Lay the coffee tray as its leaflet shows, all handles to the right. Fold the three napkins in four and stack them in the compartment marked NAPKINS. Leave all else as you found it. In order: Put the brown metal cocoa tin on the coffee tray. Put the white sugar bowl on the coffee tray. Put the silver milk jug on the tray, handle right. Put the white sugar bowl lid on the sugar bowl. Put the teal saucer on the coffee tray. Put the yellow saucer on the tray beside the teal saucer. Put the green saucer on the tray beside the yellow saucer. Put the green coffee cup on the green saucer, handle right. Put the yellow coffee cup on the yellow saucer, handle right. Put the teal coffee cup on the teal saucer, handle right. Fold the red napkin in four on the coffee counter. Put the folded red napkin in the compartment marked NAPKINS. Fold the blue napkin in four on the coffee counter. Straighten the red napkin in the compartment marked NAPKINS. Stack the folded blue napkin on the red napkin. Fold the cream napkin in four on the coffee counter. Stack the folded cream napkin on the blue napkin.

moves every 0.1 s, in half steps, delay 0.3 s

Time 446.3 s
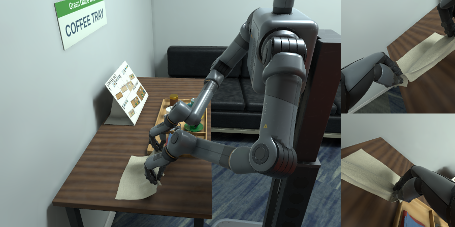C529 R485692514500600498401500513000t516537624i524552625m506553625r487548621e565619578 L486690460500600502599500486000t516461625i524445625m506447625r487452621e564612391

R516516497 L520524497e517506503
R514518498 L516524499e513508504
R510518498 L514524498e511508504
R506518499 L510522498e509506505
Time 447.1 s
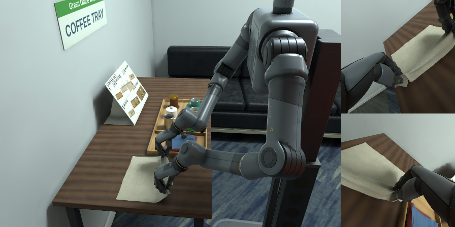C529 R491701513500600499401500513000t516538624i524552625m506553625r487548621e569622577 L494700459500600501599500486000t516461625i524445625m506447625r487453621e571615392

R494522503 L494522501e498508513
R494520501 L494522499e496508513
R494520501 L494520499e496508511
R494518501 L494518501e498508511
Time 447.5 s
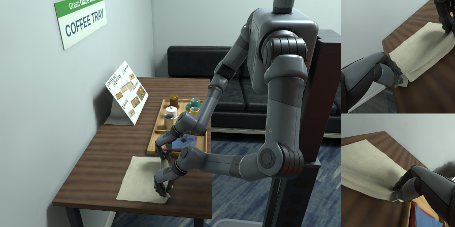C529 R491705513500600499401500513000t516538624i524552625m506553625r487548621e569622575 L494705459500600501599500486000t516461625i524445625m506447625r487453621e571617395

R494514501 L494516501e498508511
R496510501 L496512501e497504507
R498508500 L498506500e499502504
Le500502502
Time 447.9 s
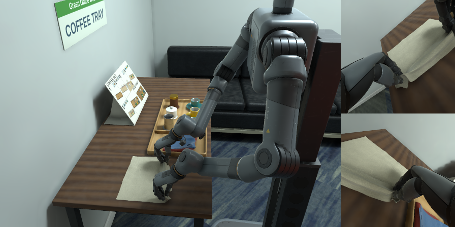C529 R490709513500600499401500513000t516538624i524552625m506553625r487548621e568623573 L492710459501600502599500486000t516461625i524445625m506447625r487453621e570619397

hold
hold
hold
L500502500
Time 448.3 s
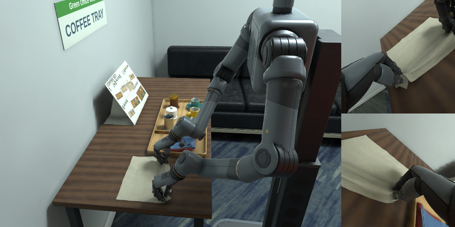C529 R489711513500600499401500513000t516538624i524552625m506553625r487548621e568623571 L492711459500600502599500486000t516461625i524445625m506447625r487453621e570619399

R500502500 L500504500
R500504500 L500504500
R500504500 L500504500
R500504500 L500504500
L500504500
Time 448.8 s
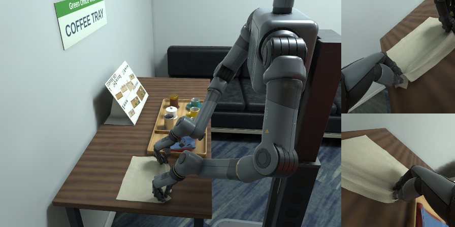C529 R489711513500600499401500513000t516538624i524552625m506553625r487548621e568623571 L492712459500600501599500486000t516461625i524445625m506447625r487453621e570620399

R500502502 L500504500
L500504500
R500504502 L498504500
L500504500
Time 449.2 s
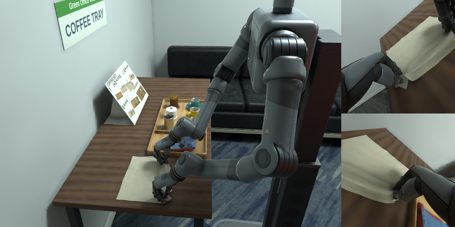C529 R489711513500600499401500513000t516538624i524552625m506553625r487547621e568623571 L492712459500600501599500486000t516461625i524446625m506447625r487453621e570620399

L500504500
hold
hold
hold
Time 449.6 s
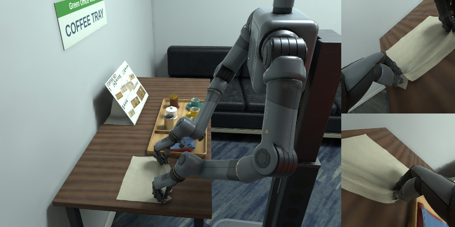C529 R489712513500600499401500513000t516538624i524552625m506553625r487547621e568623571 L492713459500600502599500486000t516461625i524445625m506447625r487453621e570620400

Rt502512496i499492497r500501500 Lm500505498
R502500500t501500499i500504501m500508501r499511503 L504502497t501497498i500498500m500496500r499491501
R506500499t500478501i502526502m500525502r498527504 L506502497t500518500i502481501m500480501r498477502
R508500499t500463500i504541500m500535501r496543500 L506502497t500531500i503471500m500470500r497463500
R508500499t500465500i503534499m500533499r497535497 L508502499500500502500t500532500i503473500m500474500r497470499
R508500499t500479498i502521497r498520497 L508504499i502475497m500479498
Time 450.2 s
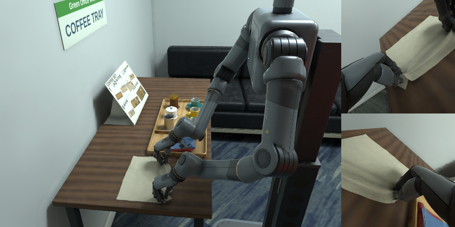C529 R490712513500600499401500513001t517537624i524554626m506557625r487554622e568623571 L492713459500600501599500486000t517461624i524444625m506445625r487448622e570620400

R508500499r499508498 L506502499i502483497m500482497r499493499
R506500499i500503499 L506502497m500485497r500497499
R506500499 L506500497i500502500m500494499
R508500499 L506500499i499507502m500504502
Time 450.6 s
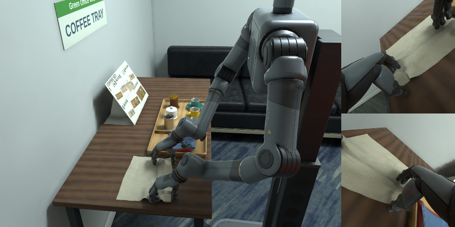C529 R492712513500600499401500513076t517501624i528593625m506593625r483593621e569624572 L494713459499600501599501486064t517493624i527411624m506414624r484414622e572620399

R508502499 L506500499m500507502
R508502499 L508500499m500506502
R508502499 L508502499m500504500
R508502499 L508504499m500503501
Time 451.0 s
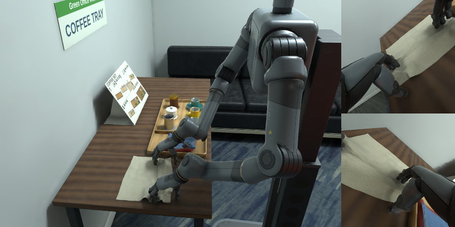C529 R493712513500600499401500513079t516499623i528595625m506595625r483595621e570624572 L495714458500600502599501486070t517495624i528410624m506407624r484412621e573620399

R508502499 L508504499m500503500
R508502499 L508504499
R508502499 L508504497m500503500
R506502499 L508502497
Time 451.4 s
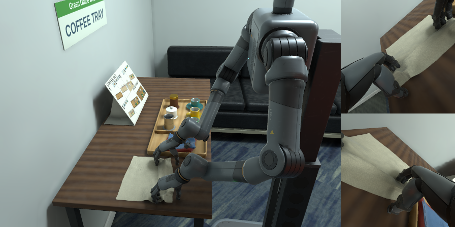C529 R495712512500600499401500513079t516499623i528595625m506595625r483595621e571624572 L496713458499600502599501486067t517495624i527412625m506411624r484412621e574620399

R506504499 L508502499
R508504499 L508504499
R508502499 L508504499m500501501
R508502499 L510502498
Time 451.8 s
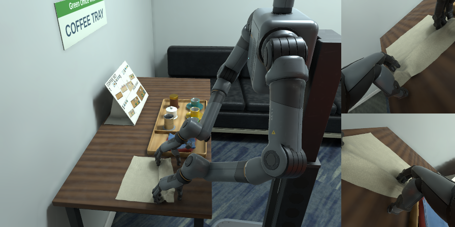C529 R496713512500600499401500513079t516499623i528595625m506595625r483595621e572625572 L497713458499600502599501486066t517495624i527412625m506413624r484412621e575620398

R508502499 L510502496
R508502499 L508504497
R508502501 L506504497
R508502501 L508504497m500501500
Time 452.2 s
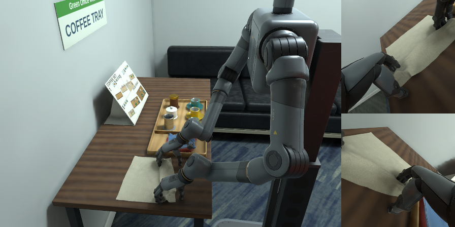C529 R498713512500600499401500513080t516499623i528595625m506595625r483595621e573625572 L499713457499600502599501486066t517495624i527412625m506412625r484412621e577620398

R508502499m500499500 L508504497
R508502499 L508502497
R506502499m500498500 L508502497
R504502499
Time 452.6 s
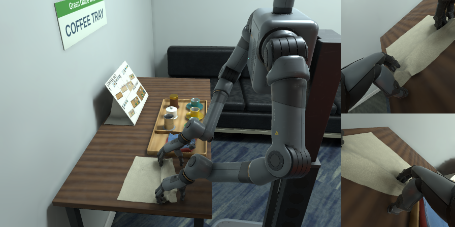C529 R500713512500600499401500513080t516499623i528595625m506596625r483595621e574625573 L500713457499600502599501486066t517495624i527412625m506412625r484412621e578620397

Lm500501500
Rm500498500
hold
hold
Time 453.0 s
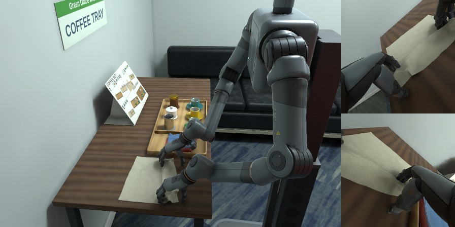C529 R501713512499600499401500513080t516499623i528595625m506596624r483595621e575626573 L501713456499600502599501486066t517495624i527412625m506412625r484412621e579619397

R500498500 L500500500
R500496500 L500496500
R498492500 L500494500
R498490500m500501500 L500492500m500499500
R498488500 L498490502
R500488500500500502500 L498488502
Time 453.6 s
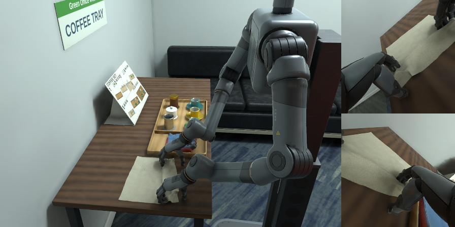C529 R501713512500600499401500513079t516499623i528595625m506594624r483595621e575626573 L501713456500600502599501486066t517495624i527412625m506413625r484412621e579619397

R500492500
hold
hold
hold
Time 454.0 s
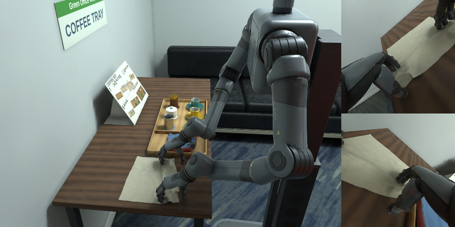C529 R501710512499600499401499513079t516499623i528595625m506595624r483595621e575625575 L501711457500600502599501486066t517495624i527412625m506412625r484412621e578618396

R500494500t500507500i499494500m500494500r501494500 L500494500t500496500i500505500m500506500r501506500
R498488500t500512500i499489500m500488500r501488500 L498488500t500490500i499510500m500511500r501511500
R498484500t500513500i499488500m500488500r501487500 L498484500t500490500i499511500m500512500r501512500
R496484501t500512500i499488500m500488500r501488500 L498484500500498500500t500490500i499511500m500511500r501511500
R492484501t500511500i499488500m500488500r501488500 L494486501t500491500i500505500m500505500r500505500
R488486502500500502500t500505500i500497500m500494500r500495500 L490486502t500497500i500504500m500503500r500503500
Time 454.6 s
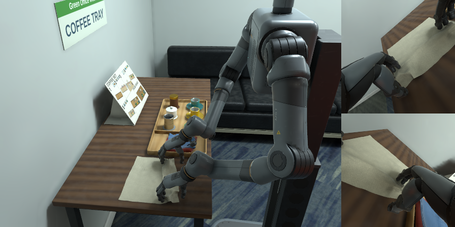C529 R500709512499600499401499513068t516505623i527589625m506589624r484589621e575625575 L501709457500600502599501486057t517491624i527417625m506418625r484417621e578618395

R482490503t501502500i500498500m500499500r500495500 L486490502t500497500i500502500
R480494503t500499500i500497500m500498500r500498500 L482496503t500498499i500503499m500502499r500501500
R480500501t500503500m500497500r500497500 L483502505t500493498i500505499m500503499
R482506501t499500500i500499500m500500501 L487506504t500499500i500501500m500500501
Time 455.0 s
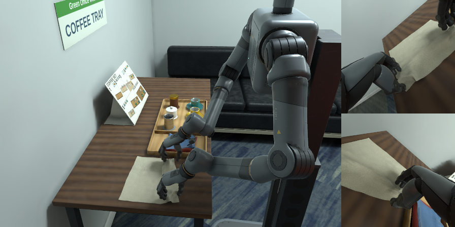C529 R499705512499600499401499513041t517518623i526575625m506575624r485575621e575624576 L500706457500600502599501487037t517480624i526426625m506427625r485427621e578617394

R486510502t500505500i500498500m500499500 L490510504i500499501m500499501
R492510499t500502500i500499500m500499500e489498494 L494512501
R496512501t501502500i500498500 L498512500i500499500
R498512500t501506499i500496499m500497499 L500512500
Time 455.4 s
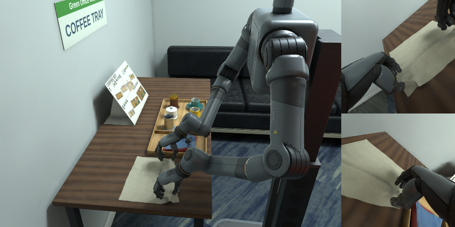C529 R495705512498600499401498513038t517519623i526573625m506573625r485572621e573624575 L496706458500600502599501487030t517476623i526430624m506429624r485428621e575618395

R500512500t500501500i500500499m500499500 L500512500
R500512500i500501500 L500510500
R500510500 L500508500
R500508500 L500508500
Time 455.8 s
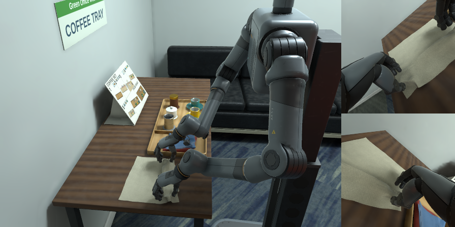C529 R493708513498600499401498513033t517522623i526571625m506572624r485572621e571624574 L495709458500600502599501487034t517478624i526429625m506428625r485428621e575619397

R500508500 L500506500
R500506500 L500504500
hold
hold
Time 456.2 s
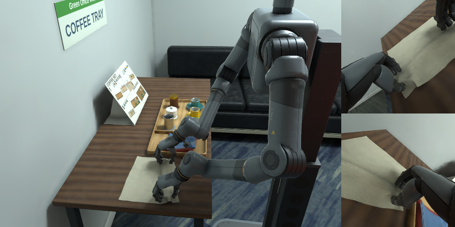C529 R493710512498600499401498513033t517522623i526572625m506572625r485572621e571624572 L495711458500600502599501487034t517478624i526428625m506428625r485428621e575620398

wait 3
R500502500 L500502500
R500504500 L500506500
R500506500 L500506500
R500506500 L500506500
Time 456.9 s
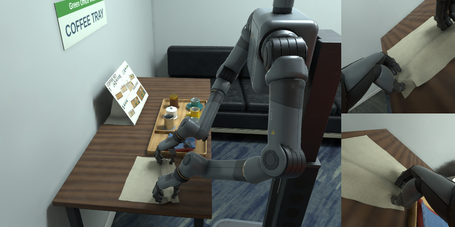C529 R493711512498600499401498513033t517522623i526572625m506572625r485572621e571625572 L495712458500600502599501487034t517478624i526428625m506428625r485428621e575620398

R500504500 L500506500
R500504500 L500504500
R500504500 L500504500
R500504500 L500506500
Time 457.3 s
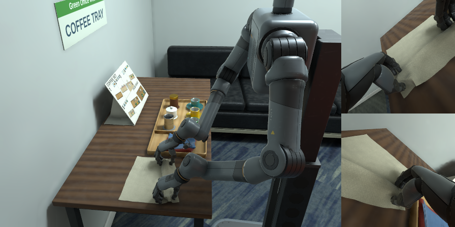C529 R493712512498600499401498513033t517522623i526572625m506572625r485572621e571625571 L495713458500600502599501487034t517478624i526428625m506428625r485428621e575621399

R500506500 Lm500499500
R500506500 L502504500
R500506500
hold
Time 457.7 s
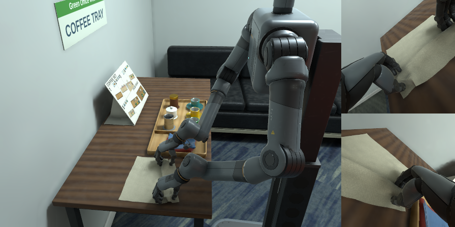C529 R493713513498600499401498513033t517522623i526572625m506572625r485572621e571625571 L495713458499600502599501487034t516479624i526428625m506429625r485428621e575621400

Rt501499500
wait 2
R502506502t501492501i501506500m500506500r499506500 L502506500t501506500i501495500m500494500r500495500
R504506501t501485501i501511500m500513500r499511500 L504506497t501513499i501489500m500487500r499489500
R506504499t501476500i501516500m500517500r499515500 L506504497t501521499i501485500m500479499r499486500
R508506501t501470498i502517500m500517500r498517500 L508504497t501527498i502483500m500474498r499484500
R508506501t501469495i502517500m500517500r498518500 L508506497t501524498i501487500m500476498r499487500
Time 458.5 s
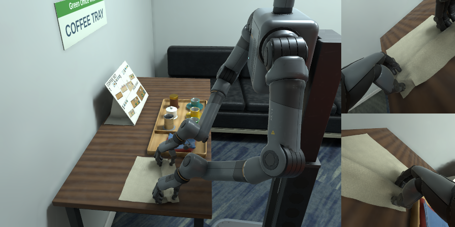C529 R493713512498600499401498513038t517521623i526575625m506575625r485575621e571625571 L495713458500600502599501487038t517480624i526426625m506425624r485425621e575621399

R508504501t501472491i501513500m500519499r499517500 L506504497t501517497i501491499m500484498
R506504501t500490497i501509499m500519499r499509500 L506504497t499499501
R506504501t499504502i501507499m500515499r499507500 L506504497t499491502i500497500m500507502
R506504499t499510504m500509499 L506504497t499490502m500511502
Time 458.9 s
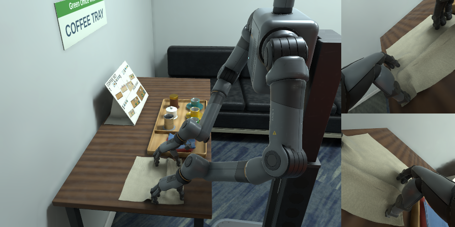C529 R495713512498600499401498513094t518486621i528597625m506596625r483597621e572625571 L497714457499600502599501487091t518509622i528407625m506397623r483407621e576621399

R506504499t499507503 L506504497500500500500t500492502i500504501m500505503r500504500
R506502499m500501500 L508506497t500491502i499508501m500504502
R506504499t500503501m500497501 L510508496t500489501i499510500m500504501r500504500
R506504499m500494501 L509508494t500490501
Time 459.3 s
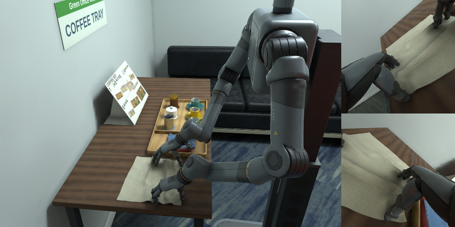C529 R496714512498600499401498513096t517485621i529606623m506614623r482607621e573626571 L498714457499600502599501487086t517503623i528403625m506399623r483405621e577621399

R506504499m500493501 L507508495i500503500
R506506499m500493501 L505508495t500493500i500502500m500504500r500502500
R506506499m500494501 L507508495t499496500i500501500r500503500
R508506501m500494501 L507506493t499498500i500499500
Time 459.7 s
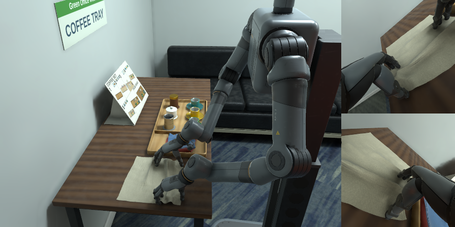C529 R497714512498600499401498513096t517488622i529606623m506612624r482607621e574626571 L499714457499600502599501487074t518497624i527413625m506401624r483409621e578620398

R508506501m500494501 L507506493i500499500m500503501r500503500
R508506501 Lt499501500
R510506500t500499499 Lt499502499
R510506500m500496501
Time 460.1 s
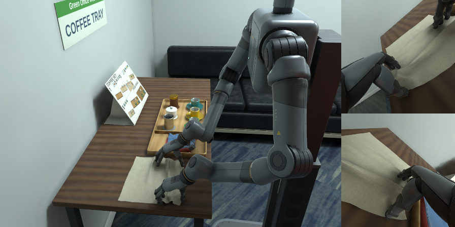C529 R499714512498600499401498513096t517488622i529606623m506608624r482607621e575626572 L501713456499600502599501487069t518494624i527414625m506403624r484412621e579620398

R508506501 Lt499503499m500501500
R508506499t501500500 L504506497t499501500m500502500r500501500
R508506499t501501501m500497502 Li500501500r500502500
R508506501t501502501
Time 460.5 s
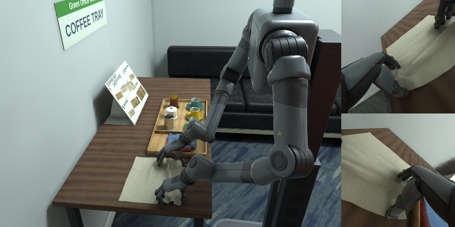C529 R500714511497600499401498513096t517488621i529606623m506607624r482607621e576626572 L501713456499600502599502487070t518495624i527414625m506404625r484414621e580620398

R508506501t501503501
R508506501t501503501
Rm500495501 L502508498
hold
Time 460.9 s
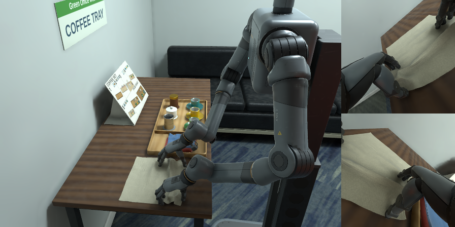C529 R501714511497600499401497513096t518489622i529606623m506608625r482607621e576626572 L501713456499600502599501487069t517495624i527414625m506404624r484415621e580620398

hold
Rt500500499
Rm500496500
hold
Rt500501500
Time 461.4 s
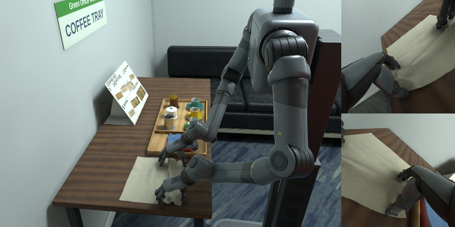C529 R502714511497600499401498513096t518491623i529606623m506607625r482607621e577626573 L501713456499600502599501487069t517495624i527414625m506404624r484415621e580620398

R500506500
hold
hold
Rt499501500
Rm500497501
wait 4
Rm500498501
hold
hold
Rt500501500
hold
hold
Rm500498501
hold
hold
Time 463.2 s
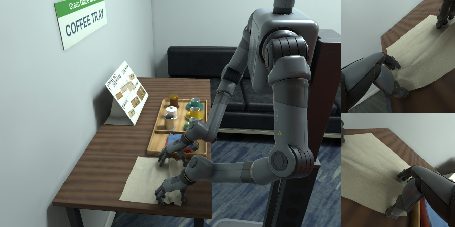C529 R502714511497600499401497513096t517492622i529606623m506607625r482607621e577626573 L501713456499600502599501487069t517495624i527414625m506404624r484415621e580620398

Rm500499501
hold
Rt501500500
hold
Rm500499500
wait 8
Rm500500501
hold
hold
R500502500t500500501m500499500 L504504497
R500500500497502496500m500500499 L504498497
R498494500 L502494500502500498500
R500490500 L500488500t500501500
R500486500t499497500 L500484500t500506500i501491500m500499500r499489500
R500486502t499496499 L500484500
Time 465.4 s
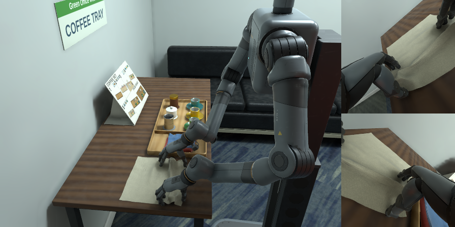C529 R502714511498600498401498514096t518491622i529606623m506607625r482607621e577627573 L501713455499600502599501487069t517495624i527414625m506405624r484415621e580620397

R500492502 L500490500r499492500
hold
Rt500499500 L500500500
Rt500499500
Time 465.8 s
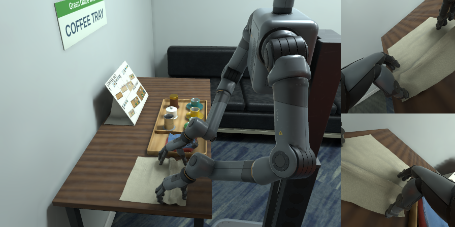C529 R502711511499600498401499514096t517489622i529606623m506607624r482607621e577626574 L501710455500600503599500487077t517500624i528407625m506405625r483407621e580618395

hold
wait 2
R500492500498500498500t500511502i499491502m500494501r500496500 L500490500502502500500t500497500i500503500m500505500r500504500
R500484500t500516502i499486502m500489501r501490500 L500480500t500491500i499509500m500510500r501509500
R498480502t500516501i499485501m500487500r501489500 L496478501502500498500t500490500i499511500m500512500r501511500
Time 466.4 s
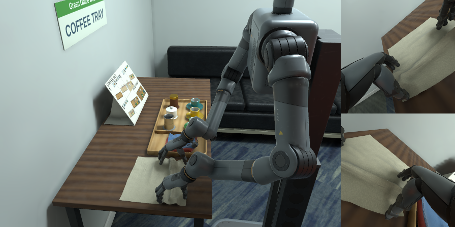C529 R502711511499600498401499514096t517487622i529606623m506607624r482607621e578626574 L501710455500600503599500487080t517501624i528406625m506405624r483405621e580618395

R498478500498500498500t500512500i499490500m500489500r501489500 L490478504t500490500i499510500m500512500r501511500
R496478503t500511500i499491500m500489500r501489500 L483480505t500490500i499511500m500512500r501512500
R492478503498500498500t500513500i499490500m500488500r501489500 L477486506t500491500i499511500m500505500r501510500
R485482505t500508500i499490500m500488500r501489500 L471492509t500491500i500505500m500505500r500505500
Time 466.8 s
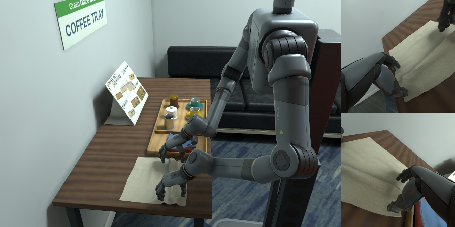C529 R502707511499600497401500514073t517504624i528591625m506595625r483596621e578626576 L501706456501600504599500486061t517493624i527415625m506416625r484415621e579616393

R479486508i499490500m500488500r501488500e483492507 L467496510t500501500m500501500r500503500
R475492508t500502500i500495500m500495500r501489500 L467500510t500497499i500504499m500505499
R475496508i500495500m500495500r500495500 L469500509i500502500m500502500e471502509
R477500508t500503500m500497500r500497500 L471500509t500496499i500503499m500501500
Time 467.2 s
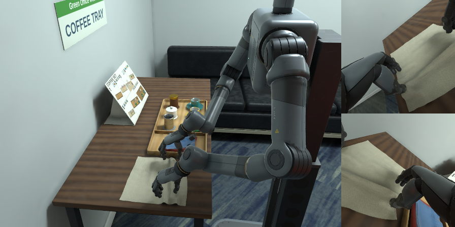C529 R500703512500600495401501514047t517516624i526579625m506580625r484582621e577625578 L495703457501600504599499486041t517482624i526425625m506425625r485425621e576616393

R477500508t500504500 L471500507t500499500i500499500
R479502508t500503499i500498499 L473500507t500498500i500501500m500501500
R481502505t500502500i500500499 L477500506t500494500i500503500m500502500
R485506505 L481502507t500500501i500499500m500500501
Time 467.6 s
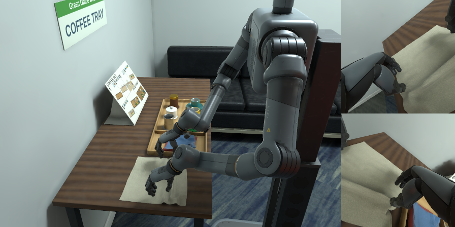C529 R494702514500600495401501514039t517518624i526573625m506574625r485574621e574623578 L488703459501600504599499487036t517480623i526428624m506427624r485427621e570617395

R489510504i500501500 L483506507t500501500i500498500m500499500
R494512503 L488512502
R498512500 L492512501t500501500
R500512500 L498512500
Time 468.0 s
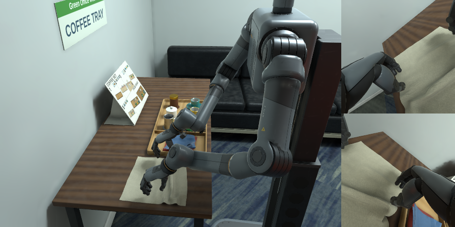C529 R490703515501600495401501514036t517520624i526573624m506573625r485574621e572623577 L483704461501600504599499487033t517478624i526428624m506428625r485427621e566618398

R500512500 L500512500
R502508500 L500512500
R502506500 L500508502
R500504500
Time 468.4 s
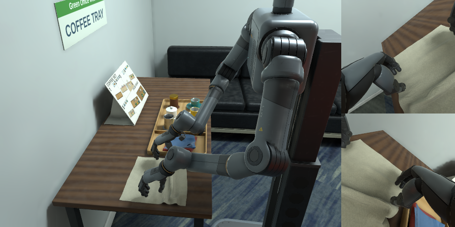C529 R490706516500600495401501514036t517521624i526573624m506573625r485574621e571623576 L482706461501600504599499486036t517479624i526427625m506427624r485427621e564619400

hold
hold
R500506500t499502500i500498500m500497500r500497500 L500504500
R500512500500500502500t500504499i500499500m500499499 L500510500
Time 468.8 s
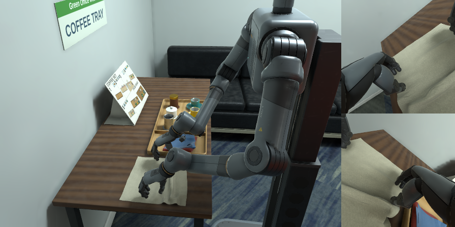C529 R490707515500600495401501514036t517521624i526573624m506573625r485574621e571624575 L482708461501600504599499487036t517479624i526427625m506427624r485427621e564620401

R502514500t500508499i500497500m500498500 L500512502
R502514500t500501500i500501500 L500512502
R502514500t500503500i500498500m500498500 L502512502502500502500
R502512500t500497500i500500501m500499500 L502510502
R502506500i500499500
